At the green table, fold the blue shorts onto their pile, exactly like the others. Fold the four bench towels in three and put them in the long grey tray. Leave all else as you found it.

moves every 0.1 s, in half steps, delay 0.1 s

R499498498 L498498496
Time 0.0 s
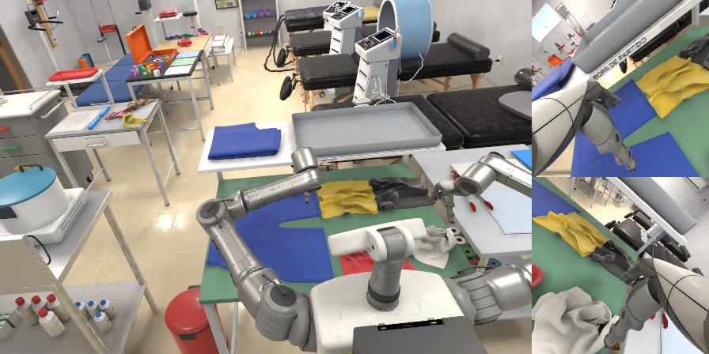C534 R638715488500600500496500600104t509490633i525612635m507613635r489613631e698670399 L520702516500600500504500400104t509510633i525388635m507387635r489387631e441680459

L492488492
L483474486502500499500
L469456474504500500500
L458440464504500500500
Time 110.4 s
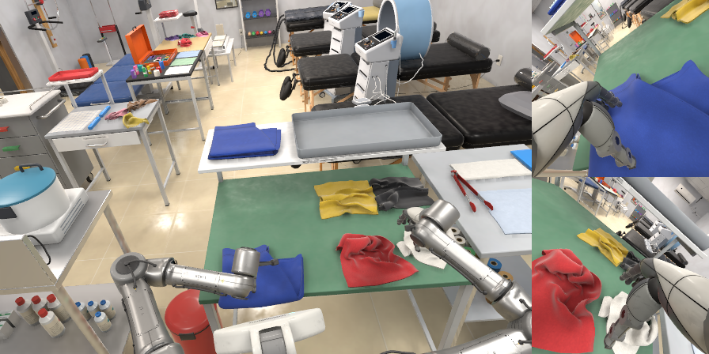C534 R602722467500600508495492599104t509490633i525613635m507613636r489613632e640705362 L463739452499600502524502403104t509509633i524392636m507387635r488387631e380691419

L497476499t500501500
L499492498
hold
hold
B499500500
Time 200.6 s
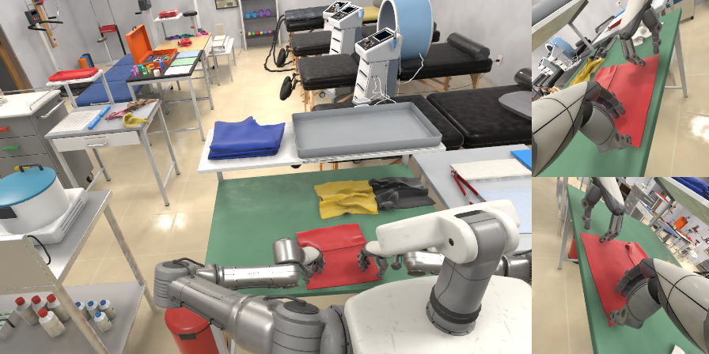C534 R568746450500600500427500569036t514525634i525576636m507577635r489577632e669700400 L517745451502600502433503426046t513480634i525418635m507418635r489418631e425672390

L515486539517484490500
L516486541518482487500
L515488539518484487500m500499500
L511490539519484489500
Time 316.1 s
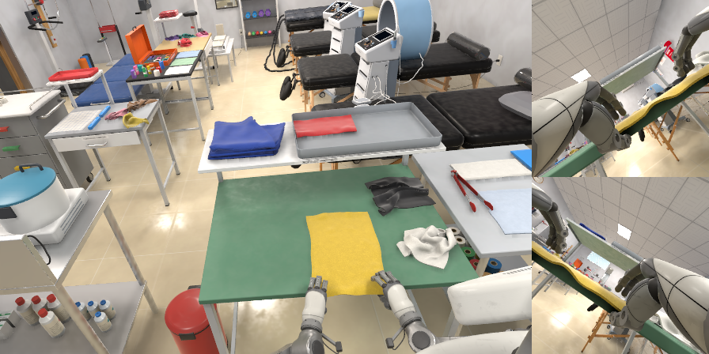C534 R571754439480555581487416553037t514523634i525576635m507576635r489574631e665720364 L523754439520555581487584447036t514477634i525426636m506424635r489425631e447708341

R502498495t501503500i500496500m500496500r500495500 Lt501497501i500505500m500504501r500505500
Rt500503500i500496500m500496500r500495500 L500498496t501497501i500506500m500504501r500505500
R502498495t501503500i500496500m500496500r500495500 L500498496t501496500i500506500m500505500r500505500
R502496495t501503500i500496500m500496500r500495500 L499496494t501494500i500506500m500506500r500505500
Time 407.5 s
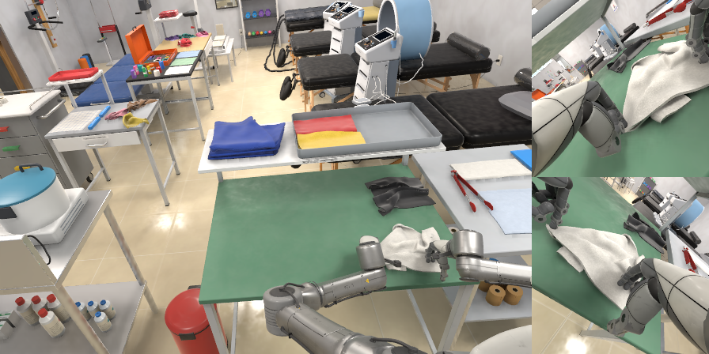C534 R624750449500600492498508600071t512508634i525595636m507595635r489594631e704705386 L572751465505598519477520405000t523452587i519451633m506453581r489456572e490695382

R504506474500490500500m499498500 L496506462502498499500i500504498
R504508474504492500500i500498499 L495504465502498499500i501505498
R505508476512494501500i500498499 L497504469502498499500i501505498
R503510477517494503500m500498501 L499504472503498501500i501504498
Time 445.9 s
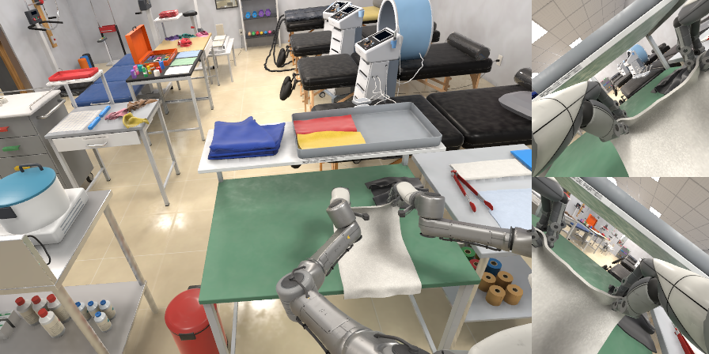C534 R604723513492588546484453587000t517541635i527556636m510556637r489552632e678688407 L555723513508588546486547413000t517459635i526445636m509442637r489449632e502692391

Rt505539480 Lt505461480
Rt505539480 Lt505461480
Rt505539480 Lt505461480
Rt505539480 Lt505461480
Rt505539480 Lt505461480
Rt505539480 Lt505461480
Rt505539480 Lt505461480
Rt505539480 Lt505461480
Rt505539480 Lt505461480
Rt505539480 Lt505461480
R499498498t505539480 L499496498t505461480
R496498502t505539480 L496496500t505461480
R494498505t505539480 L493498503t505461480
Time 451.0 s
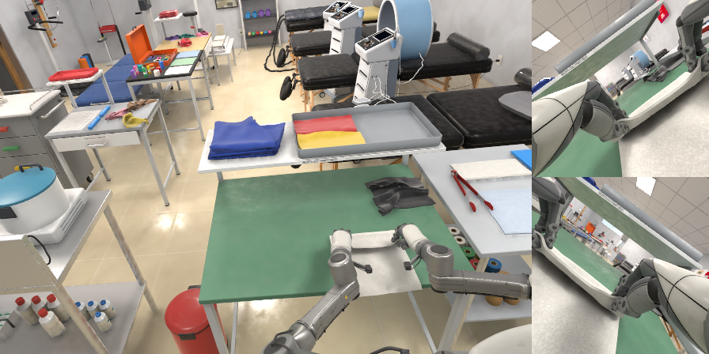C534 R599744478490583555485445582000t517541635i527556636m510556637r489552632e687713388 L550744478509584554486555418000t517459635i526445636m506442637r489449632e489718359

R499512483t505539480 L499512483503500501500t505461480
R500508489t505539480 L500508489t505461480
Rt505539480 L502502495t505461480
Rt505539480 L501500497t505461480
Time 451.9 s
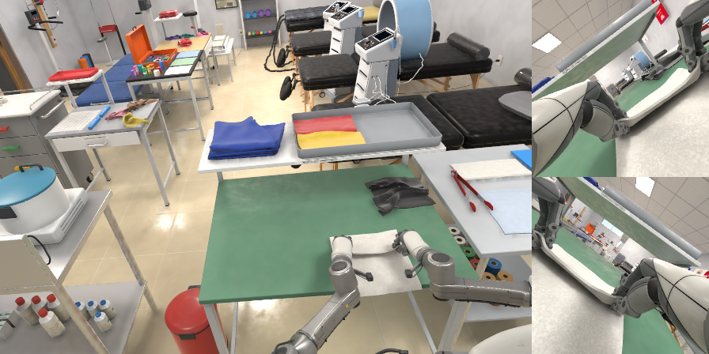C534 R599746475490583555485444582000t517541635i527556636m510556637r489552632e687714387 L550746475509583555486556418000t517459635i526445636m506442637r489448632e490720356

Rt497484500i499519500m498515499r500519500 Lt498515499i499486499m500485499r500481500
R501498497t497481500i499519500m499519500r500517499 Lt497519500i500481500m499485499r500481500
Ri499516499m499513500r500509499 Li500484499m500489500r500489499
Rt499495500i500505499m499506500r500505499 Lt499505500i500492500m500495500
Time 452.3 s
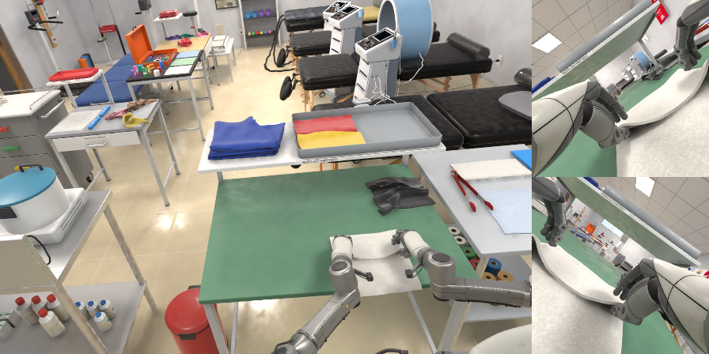C534 R599747475490583555485444582032t515526634i525575636m507574636r489574632e687714387 L550746475509583555486556418030t515473634i525427636m506426635r489425632e489720356

Rr500502500
Rt500501500 L501498497
R501496497i500499500 Li500501500
R500496496 L500498496
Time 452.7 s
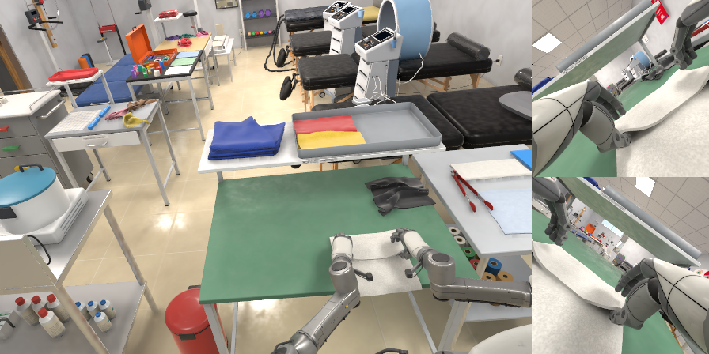C534 R599746475490583555485444582036t514524634i525577635m506577636r489577631e687714387 L550746475509583555486556418036t514476634i525423636m506423635r489423631e489720356

L500496496
R500498496 L500496496
R500496496 L500496496
R502496495 L502496495
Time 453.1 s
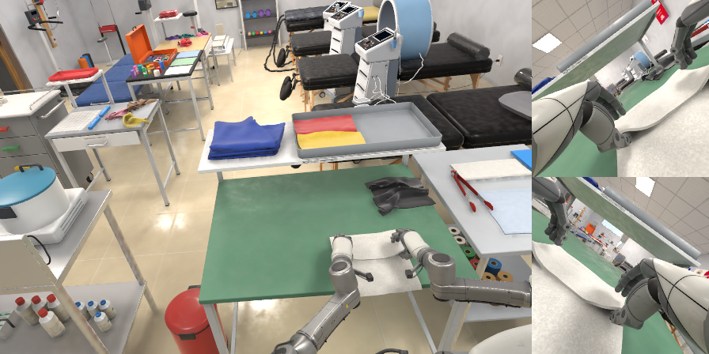C534 R599746475490583555485444582036t514525634i525576635m506577636r489577632e687715387 L550746474509583555486556418036t514476634i525423635m506423635r489423631e489720355

R502496495 L502496495
R500498496 L500496496
R500498496 L500496496
hold
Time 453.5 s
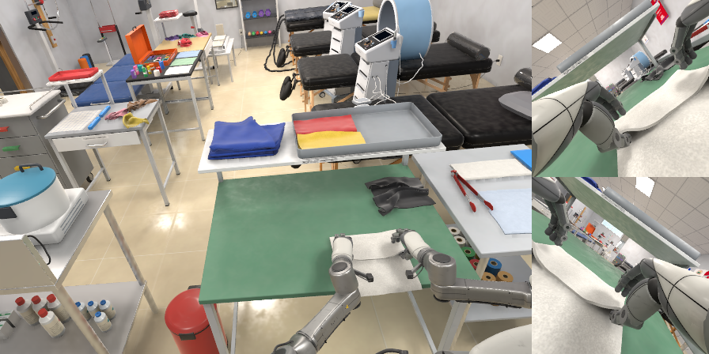C534 R599746474490583555485444582036t514525634i525576635m506577636r489577632e687715386 L550746474509583555486556418036t514476634i525424635m506423635r489423631e489720355

L500498496
R501496497
hold
R501498497
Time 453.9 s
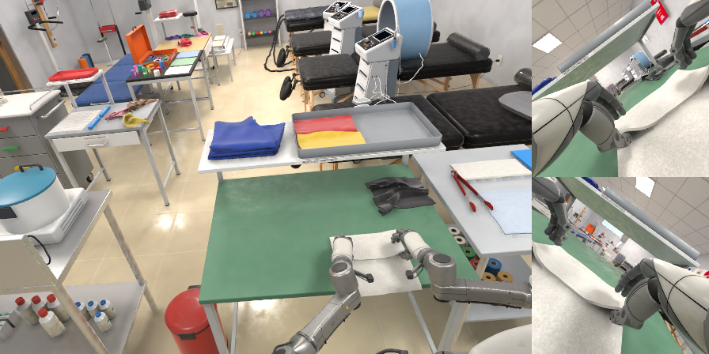C534 R599746474490583555485444582036t514525634i525576635m506577636r489577632e688715386 L550746473509583555486556418036t514476634i525424635m506423635r489423631e489720355

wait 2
R501496493 L502496495
R502496490e503496503 L502494490
R502494486503500501500e505498502 L500494485
R501492482 L501494482502500499500
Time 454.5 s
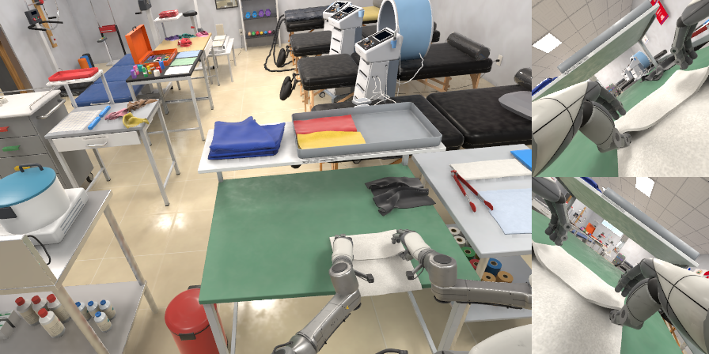C534 R599746473490583555485444582036t514525634i525576635m506577636r489577632e689715386 L550745472509583555486556418036t514476634i525424635m506423635r489423631e488721354

R502492479 L502492479
R502492479 L504492479
R503494481502500499500 L502492479
R501494482 L501494482502500499500e494498492
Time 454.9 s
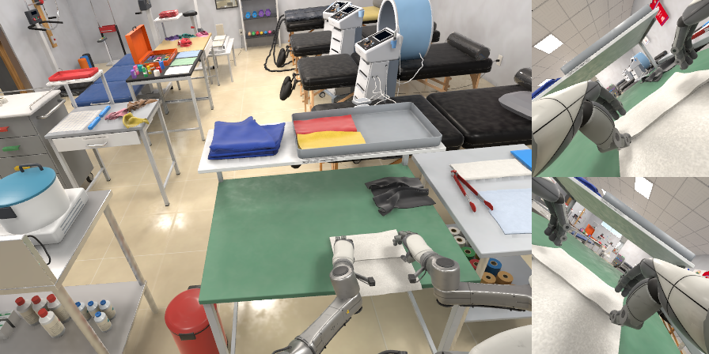C534 R599744469489582556485443581036t514525634i525576635m506577636r489577632e690716385 L550744468509582556487557419036t514476634i525424635m506423635r489423631e486721351

R502494484 L502494486
R501496488 L501496488
R501498493
L500498496
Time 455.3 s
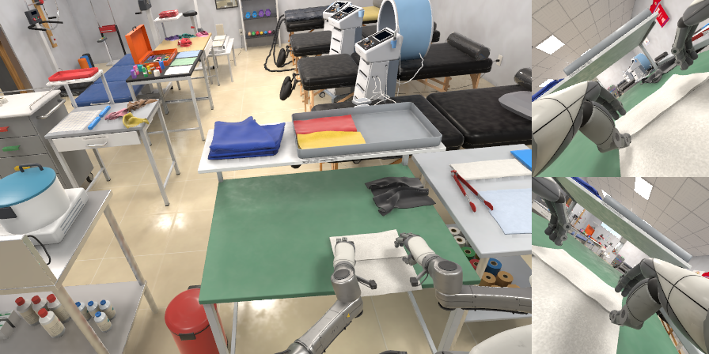C534 R600744466490582556485443581036t514525634i525576635m506577636r489577632e691716384 L550743466510582556487557419036t514476634i525424635m506423635r489423631e485721349

L501498497
hold
hold
Le484476518
Le465450535
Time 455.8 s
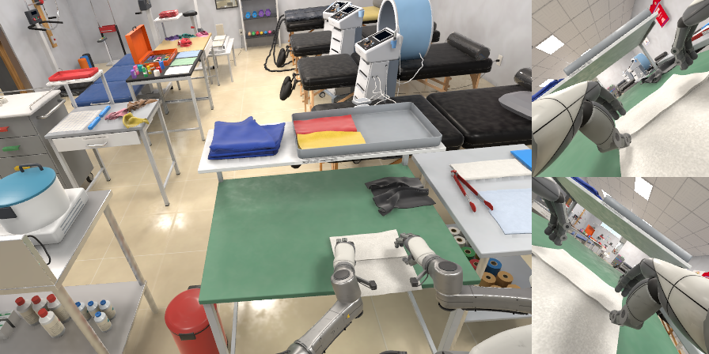C534 R599744466490582556485443581036t514525634i525576635m506577636r489577632e691716384 L550743466510582556487557419036t514476634i525424635m506423635r489423631e484719350

Le460436542
Le465434544
Le472432545
Le481446535
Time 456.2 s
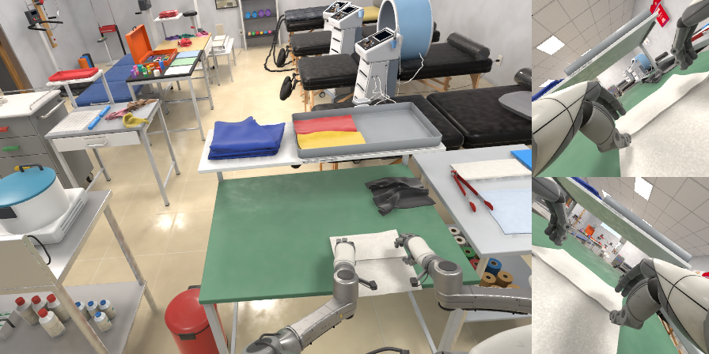C534 R599744466490582556485443581036t514525634i525576635m506577636r489577632e691716384 L550743466510582557487558419036t514476634i525424635m506423635r489423631e476706359

hold
hold
hold
R502492486503498501500t500499500i500501500m500501500r500501500 L502492486503500501500t500501500i500498500m500498500r500498500
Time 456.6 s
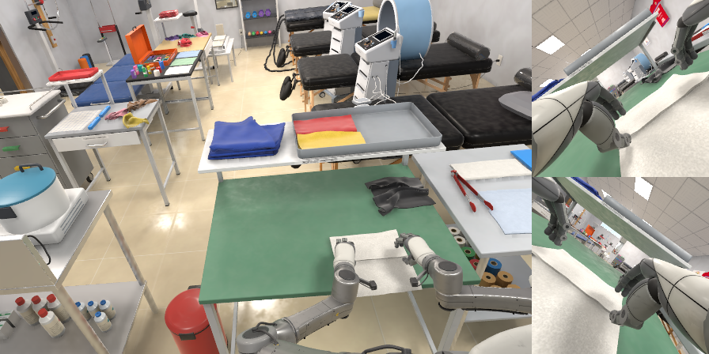C534 R599744466490582556485443581036t514525634i525576635m506577636r489577632e691716384 L550743466510582556487557419036t514476634i525424635m506423635r489423631e475703361

R502486471505498502500t499496500i500505500m500505500r500505500 L502486471504502500500t499505500i500495500m500495500r500495500
R502484455507498501500t499492500i500508500m500508500r500508500 L502482455506502499500t499508500i500492500m500492500r500492500
R502484445507498501500t498490500i500510500m500510500r500510500e518508481 L502484445508504499500t498510500i500490500m500490500r500490500e479502468
R504488439507496501500t498489500i500511500m500510500r500510500e519510478 L502488440508504499500t498510500i500490500m500490500r500490500
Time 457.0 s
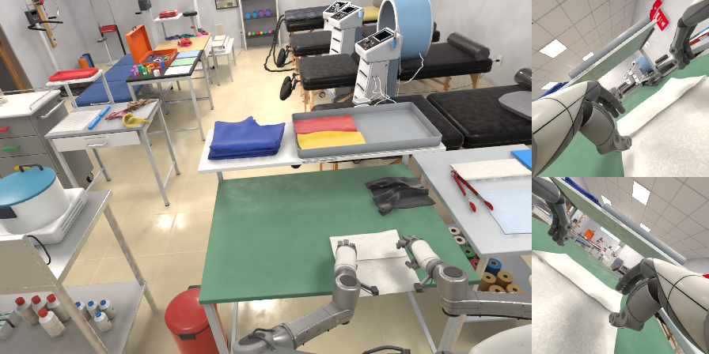C534 R599741458488579559484439578052t513517634i525585635m506585636r489585632e694718380 L550740457511579560486561422052t513483634i525415636m506415635r489414631e472703355

R504492441510496502500t499491500i500509500m500509500r500509500e519514474 L502492440508504499500t499509500i500491500m500492500r500492500
R504500439512496503500e516520467 L503500437512504497500t499505500m500495500r500495500
R502506436515498504500e514522463 L500506436516504497500
R503516433517498503500 L501514434518504496500
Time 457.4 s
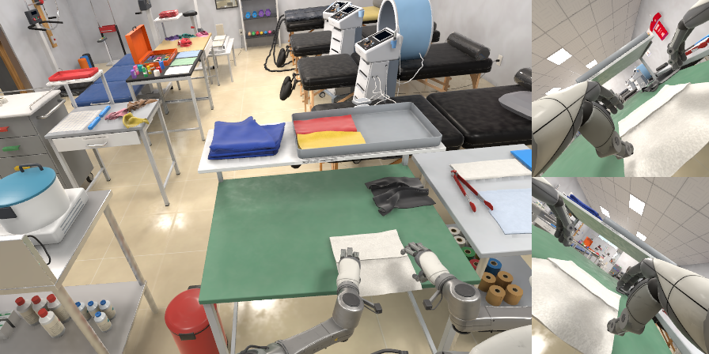C534 R600740445485574566484432572069t512509634i525593635m506594636r489594632e698722373 L550740445514574566485568428069t512492634i525406636m507407635r489406631e468706344

R505522432517496503500 L501522434518502496500
R504528439518496505500 L502528440518502496500e503530442
R504532450518498505500 L502532451518504496500e504524455
R501536462517498503500 L505536463517504494500e510522467
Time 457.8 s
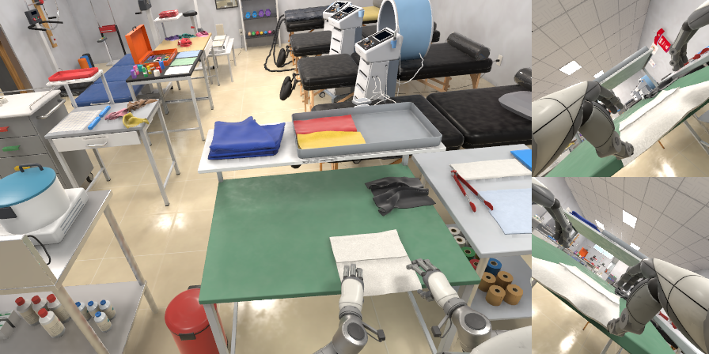C534 R600745433481564574485423562069t512508634i525593635m506594636r489594632e700727363 L550744433517564575486577438069t512492634i525406636m507406635r489406631e468713331

R498536475515498504500 L507538473514502496500e513522481
R496538480512498503500 L509538481512500497500e516520493
R495538485511500504500 L511540484512500497500e519520498
R496532491508500503500 L509532490510502498500e516516502
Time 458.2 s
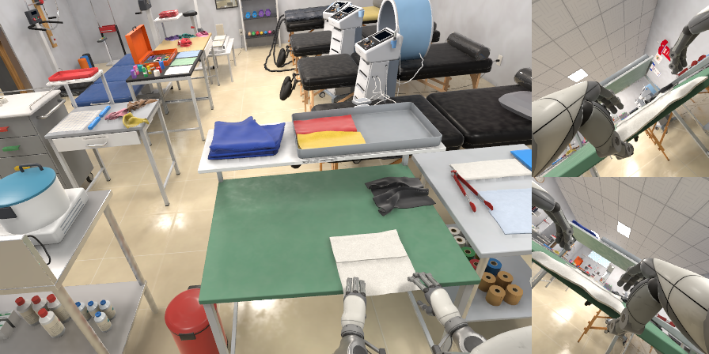C534 R599753429479556580486417554069t512508634i525593635m506594636r489594632e698730360 L552752428519555581488583446069t512492634i525406636m507406635r489406631e472717328

R498526496507500501500 L505524496506502499500
R500518504 L502518505
R499512513 L500514515
R499508522 L501510522
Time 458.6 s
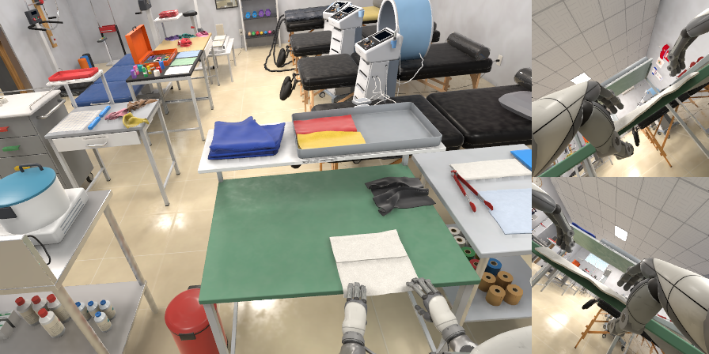C534 R599757430479553582487415551069t512508634i525593635m506594636r489594632e696731360 L553757429520553582488585449069t512492634i525406636m507406635r489406631e474719330

R501506526 L499506527
R500504524 L500502524
R500500520 L500500520
R500498511
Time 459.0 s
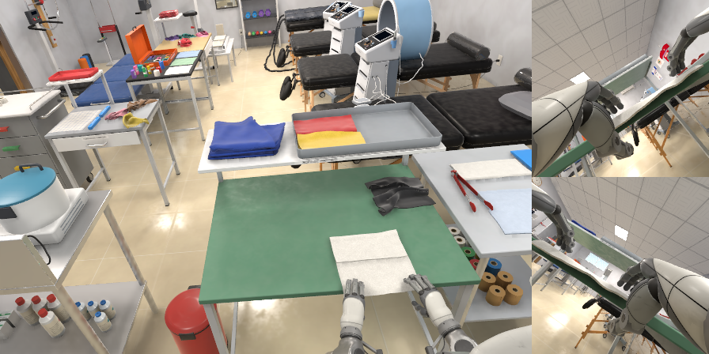C534 R598758435479553582487415551069t512508634i525593635m506594636r489594632e695731362 L552758435520553582487585448069t512492634i525406636m507406635r489406631e475719333

hold
R502498499
hold
L501498502
R501494506e499492513 L500494509
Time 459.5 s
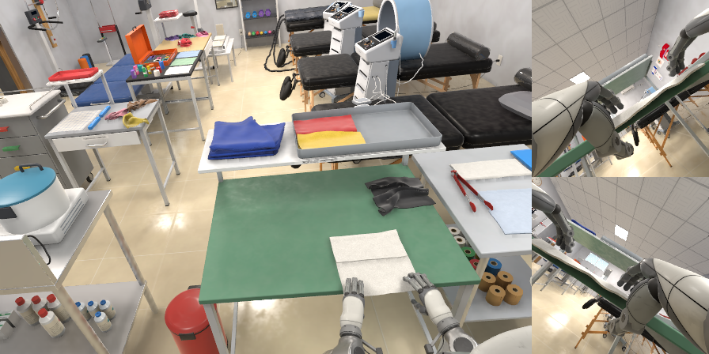C534 R598758436479553582487415551069t512508634i525593635m506594636r489594632e695730362 L552758435520553582487585448069t512492634i525406636m507406635r489406631e475719334

R500490515 L500488515
R500488520 L501486517
R501488517 L500488515
L500492509
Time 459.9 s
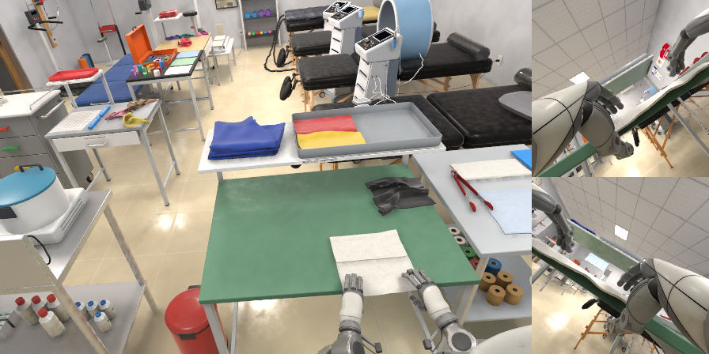C534 R598756439479553582487415551069t512508634i525593635m506594636r489594632e694729365 L552756439520553582487585448069t512492634i525406636m507406635r489406631e475719336

R501496502
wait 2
R503498497t500502500i500498500m500498500r500499500 L501496497t500498500i500501500m500502500r500502500
R503496497t501505500i500495500m500495500r500495500 Lt501495500i500505500m500505500r500505500
R502494495i500495500 L500494496t501495500r500505500
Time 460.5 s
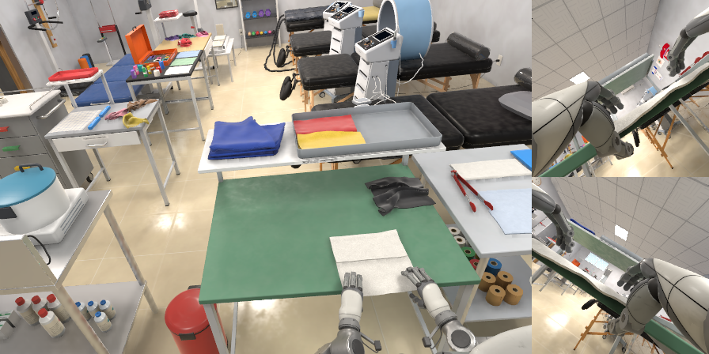C534 R598756440479553582487415551067t512509634i525592635m506593636r489594632e694729365 L552756439520553582487585448067t512491634i525407636m506408635r489407631e475719336

Rt501504500i500495500m500495500r500495500 Lt501496500i500505500m500505500r500505500
R502496495t501504500i500495500m500495500r500495500 L500496496t501496500i500505500m500505500r500505500
R503494497t501504500i500495500m500495500r500495500 L500496496t501496500i500505500m500505500r500505500
R503494497t501504500i500495500m500494500r500495500 L500494496t501496500i500505500m500505500r500505500
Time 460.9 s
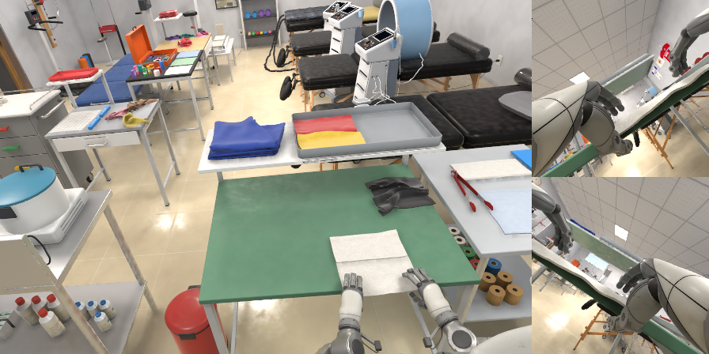C534 R599755439479553582487415551055t513515634i525585635m506586636r489586632e695729365 L552755439520553582487585448055t513485634i525414636m506414635r489414631e475718335

R502496495t501504500i500495500m500494500r500495500 L500494496t501496500i500505500m500505500r500505500
R502496495t501504500i500495500m500494500r500495500 L500494496t501496500i500505500m500505500r500505500
Rt501504500i500495500m500494500r500494500 L500496496t501496500i500506500m500505500r500505500
R501494497t501504500i500495500m500494500r500494500 L500496496t501496500i500506500m500505500r500505500
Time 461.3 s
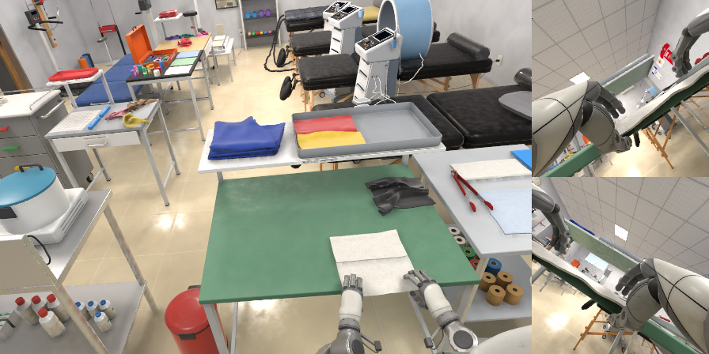C534 R599755438479553582487415551043t514520634i525579635m506578636r489580632e695729365 L552754438520553582487585448043t514480634i525420636m506421635r489420631e474718335

R502494495t501504500i500495500m500494500r500494500 L500494496t501496500i500506500m500505500r500505500
Rt501504500i500495500m500494500r500494500 L500494496t501496500i500506500m500505500r500505500
R502496495t501504500i500495500m500494499r500494500 L500498496t501496500i500506500m500505500r500505500
Rt501504500i500495500m500494499r500494500 L498498496t501496500i500506500m500505500r500505500
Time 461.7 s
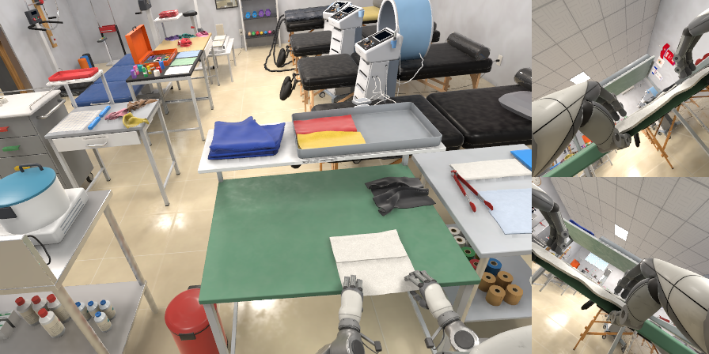C534 R599754438479553582487415551030t514525634i525572635m506570636r489572632e696729364 L552754437520553582487585448031t514475634i525428636m506427635r489427631e474718334

R500498496t501504500i500495500m500495500r500494500 L498498496t501496500i500506500m500505500r500505500
R502498495t501504500i500495500m500496500r500494500 L500496496t501496500i500506500m500505500r500505500
R502498495t501504500i500495500m500496500r500494500 L502496495t501496500i500506500m500505500r500505500
R502498495t501504500i500495500m500495500r500494500 L500496496t501496500i500506499m500505500r500505500
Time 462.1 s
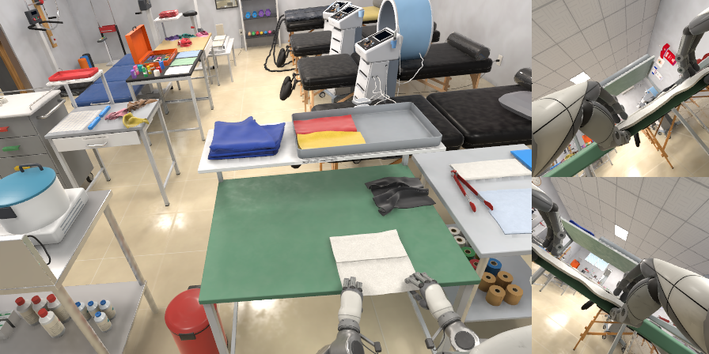C534 R599754437479553582487415551019t515530634i525566635m506564635r489564632e696729364 L551754437520553582487585448019t515470634i525436636m506434635r489434631e474718334

Rt501504500i500495500m500495500r500494500 L500498496t501496500i500506499m500505500r500505500
R502498495t501504500i500495500m500495500r500494500 L500498496t501496500i500506500m500505500r500505500
Rt501504501i500494500m500494500r500494499 L499498494t501496500m500505500r500505500
R502498495t501504500i500494499m500494499r500493499 Lt501496501i499506500m500505500r500505500
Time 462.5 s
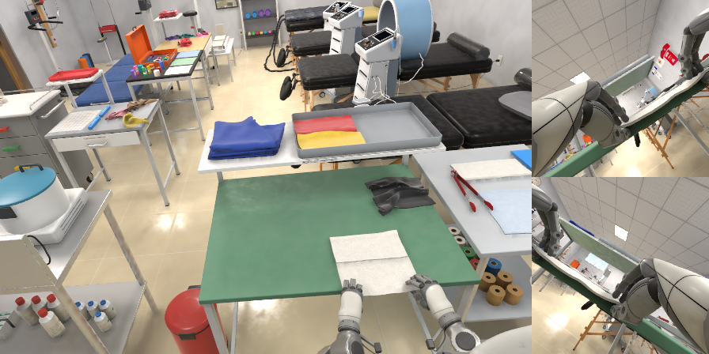C534 R599753436479553582487415551009t516535634i525560636m506560636r489557632e696729364 L551753436520553582487585448008t516465634i526442636m506440636r489440632e473717333

Rt501505500i500493499m500493499 L500498496t501496500i499507498m500506499r500506500
Rt501507500i499494499m500495499 Lt501494500m500507499r500506500
Ri499494499m500497499 Lt501492499i499503499m500507499
Rt501509499 Lt501488497i498506498m500505498r500503499
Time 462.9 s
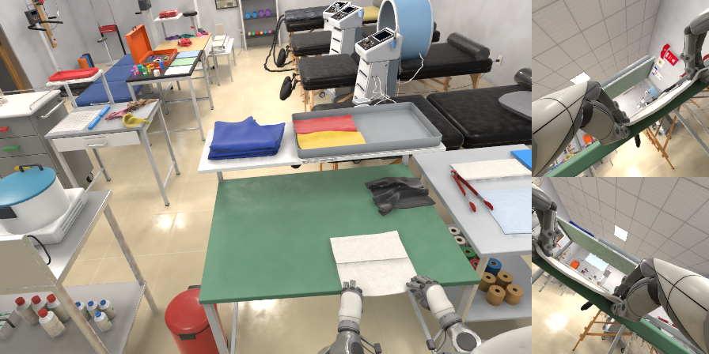C534 R599753436479553582487415551003t516537636i526555636m507558637r489554632e697729364 L551753436520553582487585449004t516465635i525447635m507443637r489446632e473717333

Rt501511497i499495498m500493497 Lt503474491i496513495m499509495
Rt503525491i496487495m499488495 Lt505462483i494521490m499513492
Rt505538483i494481491m499484493 Lt505461481i494523489m498514492
Rt506541479i494478489m498484491 Lt505462481
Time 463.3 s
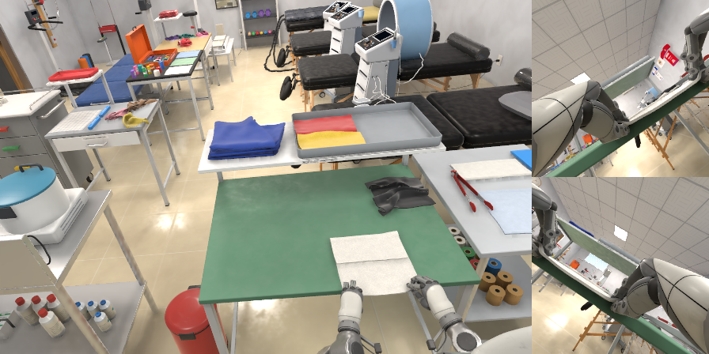C534 R599753436479553582487415551000t516539636i525554635m507558637r489554632e696729364 L551752436520553583487585449000t517460635i525446636m508444636r489447632e473717333

Rt505541480m497484492 Lt505464482
Rt505540480 Lt504465482
Rt505540480m498483492 Lt504465482
Rt505540480 Lt504465482
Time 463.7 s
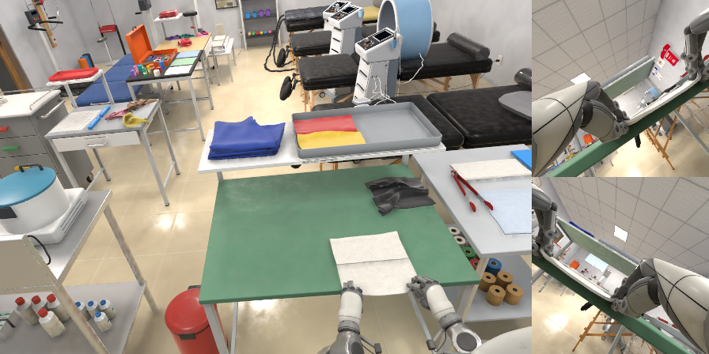C534 R599753436479553582486415551000t517541635i525554636m504557637r489554632e696729364 L551752436520553583488585449000t517458634i526446636m502447634r489450631e473717333

R503504497t505540480 L501504497t504465482
R501502488t505540480m495484492 L502502490t504465482m503509495
R502500479t505540480 L502498479t504465482
R502496471497500499500t505540480 L500494471498500501500t504465482
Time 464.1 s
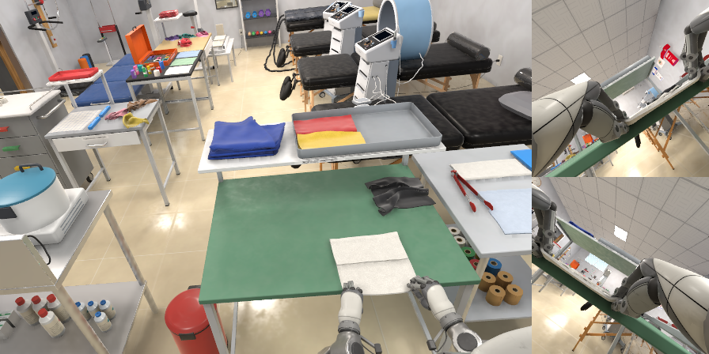C534 R599753435479553582487415551000t517541635i525553636m510557637r489553632e697729362 L551753434520553582487585448000t517458634i526446636m504447635r489449631e472717331

R504492465497500499500t505540480 L502490466t504465482m501510495
R503488463498500501500t505540480e510500489 L502488464498500501500t504465482
R503490463498500501500t505540480 L501490462t504465482
R503490463t505540480 L502490464498500501500t504465482e489492481
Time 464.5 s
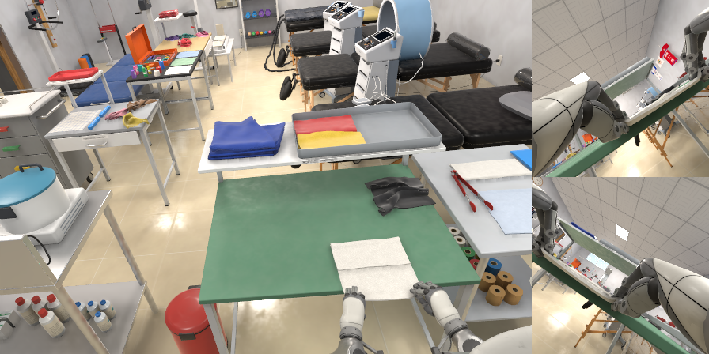C534 R600751428479554581486416553000t517541635i525554636m510557637r489551631e699730359 L551751427520554582487584447000t517458634i526446636m506447635r489449631e470716326

R503490463497500499500t505540480 L502490464497500499500t504465482e490492483
R503488463497500499500t505540480 L501488462496500502500t504465482e489492481
R503490462496500500500t505540480 L503488462496498502500t504465482e489494476
R502490460493500499500t505540480 L504488459494498501500t504465482
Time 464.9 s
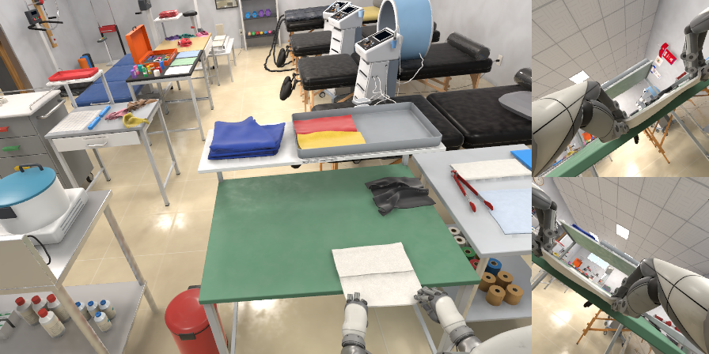C534 R600749420479556580486417554000t517541635i525554636m510557637r489551631e701731355 L551749420519557580487582445000t517458634i526446636m506447635r489449631e468715321

R503488457492502497500t505540480 L503490457492500501500t504465482
R504490455492502497500t505540480 L502490455493500503500t504465482
R502490455493500499500t505540480e504508479 L502490455493498503500t504465482
R503490457493500499500t505540480e503506481 L503488457492498501500t504465482
